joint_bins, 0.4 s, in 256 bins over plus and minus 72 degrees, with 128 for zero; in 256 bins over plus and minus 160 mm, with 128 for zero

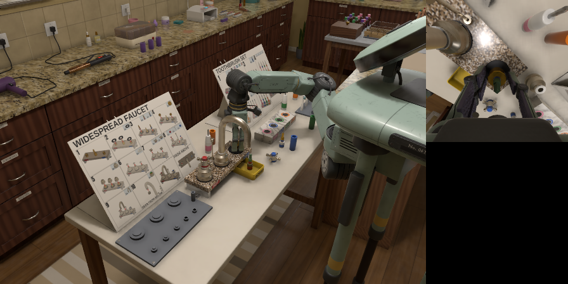R joints 46 104 -68 119 -66 102 -159, 592 109 940, 0 0 -100, 84 -54 0, 44. Torso joints 579. Base. Camera -210 918 1664, 64 -55 -54, -65 -76 0

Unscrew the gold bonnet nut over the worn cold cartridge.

130 134 125 128 131 122 166 94 128 128 128 128
